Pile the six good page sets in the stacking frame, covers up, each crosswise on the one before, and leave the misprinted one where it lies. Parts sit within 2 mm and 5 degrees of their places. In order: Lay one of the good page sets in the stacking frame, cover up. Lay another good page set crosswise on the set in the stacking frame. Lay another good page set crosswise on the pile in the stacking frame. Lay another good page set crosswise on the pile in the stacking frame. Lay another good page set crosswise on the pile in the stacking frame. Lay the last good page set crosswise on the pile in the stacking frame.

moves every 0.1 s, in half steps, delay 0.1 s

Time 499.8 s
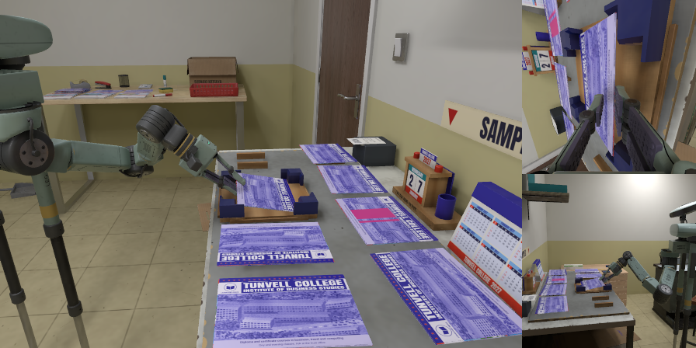C521 R483584463575566508434575494016e398589526

R490504499499500504500e498494504
R486498500
R486496500
R490498499
hold
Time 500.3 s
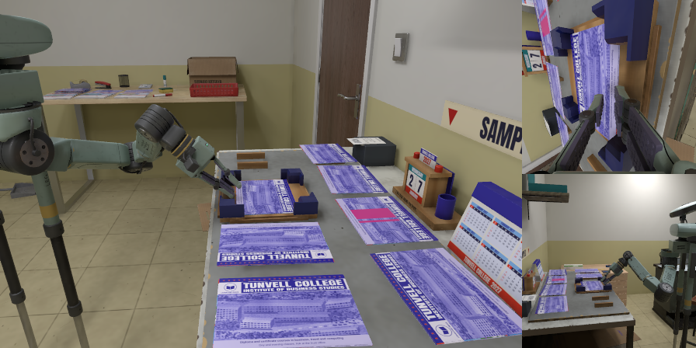C521 R480586463572569507431572494016e397587527

hold
hold
R497474494500500500504e509456511
R492450485500500500508e518424516
R483436459500502498500e533400506
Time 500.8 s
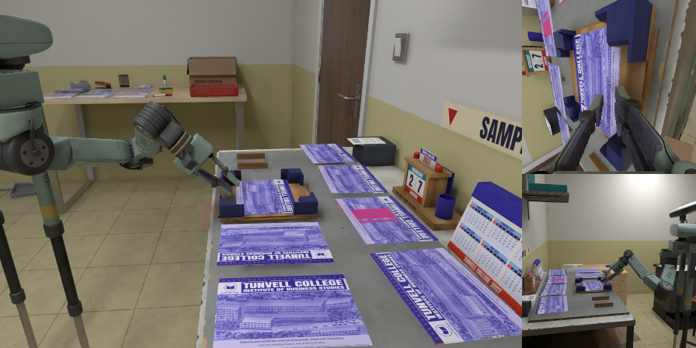C521 R479582462572569507431572494019e397584528

R479438431500502498505e547386496
R478450408501502496500e557372479
R479468396501502496500e566386460
R480486392501504496500e565400446
R480496391e567410434
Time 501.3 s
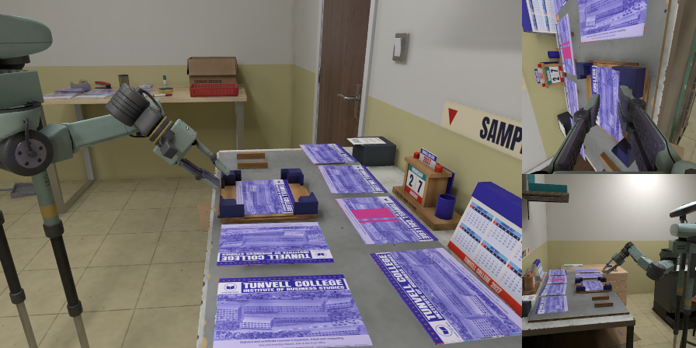C521 R474570441574567506433574495027e410555525

R482502389499504496500e565416420
R486506391499504496503e560426413
R488514394
R491520398
R497522417
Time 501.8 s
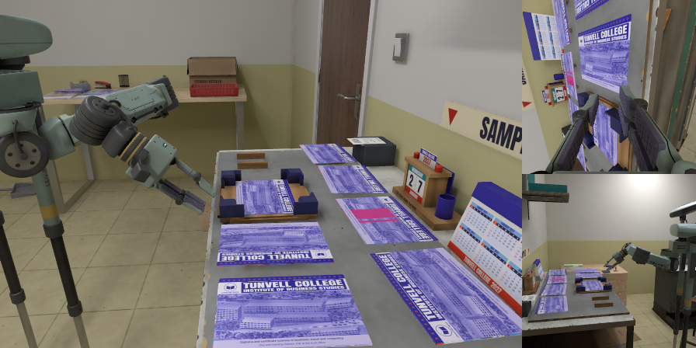C521 R469572413576565505435576497030e427535503

R500520437
R500512468500502498500
hold
R500500500
hold
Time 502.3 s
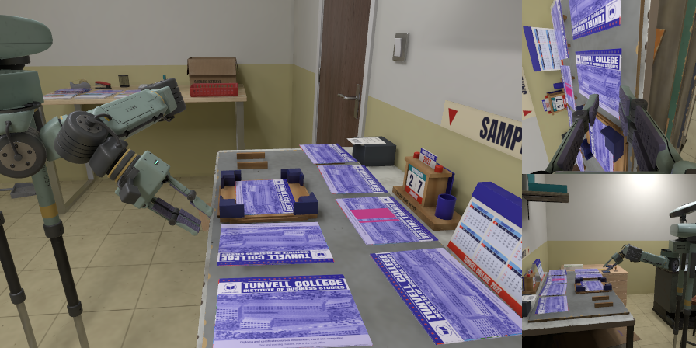C521 R469575402577564504436577497030e435534489

R502504500
R510518501
R520536501
R528544502
R532544502
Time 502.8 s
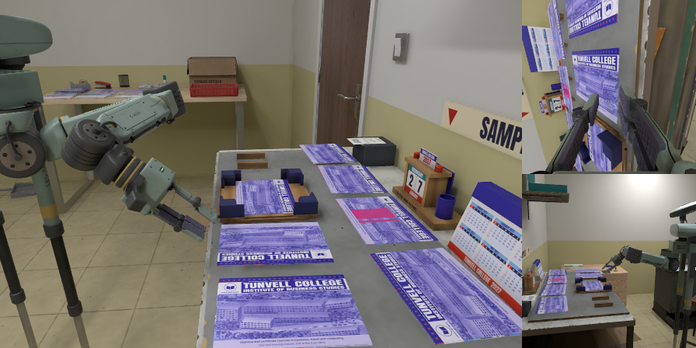C521 R471578402577564504436577497030e435535489

R532536502
R530530502498500502500
R526518501
R522506501500500500500
R512488500501500496500
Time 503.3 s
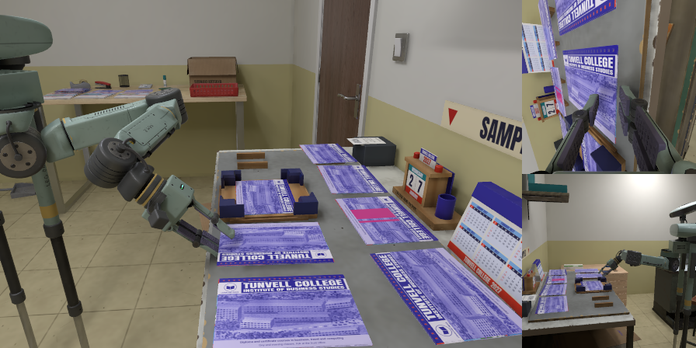C521 R479587403576565504435576496030e436540490

R502474500501500490492
R498462500500500482500
R500456500501500474484
R504458501502500472500
R506460499502500472484
